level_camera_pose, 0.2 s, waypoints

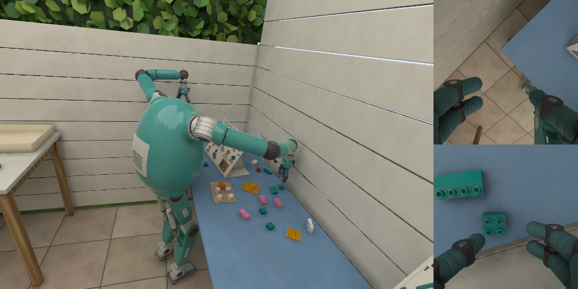R 494 758 1201, 0 100 1, 4 -1 100, 44, tips 0 -31 146, 12 30 147, -12 30 147. L -225 495 1732, 0 100 0, 84 0 -54, 50, tips 0 34 145, 12 -33 146, -12 -33 146. Base. Camera 827, 4 42 90, 100 -9 0
R623690550500600501504499600044t500500500i500500500m500500500 L444624683500600500584500446050t500500500i500500500m500500500 B500500500

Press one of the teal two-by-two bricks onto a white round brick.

R623690549501600501503499600045 L444624683499600499584500446050 B500500499
